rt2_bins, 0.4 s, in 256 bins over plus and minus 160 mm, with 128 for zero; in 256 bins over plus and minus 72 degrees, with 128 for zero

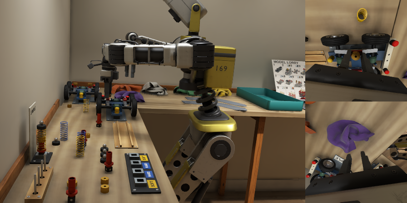R 290 -480 151, 0 0 -100, -81 59 0, 29. L 387 -161 93, 0 1 -100, -18 -98 -1, 31. Base. Camera 291 1311 384, -8 -98 -21, -100 6 7

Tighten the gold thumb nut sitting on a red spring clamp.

0 128 128 128 128 128 128 188 128 128 128 127 128 220 184 128 128 128
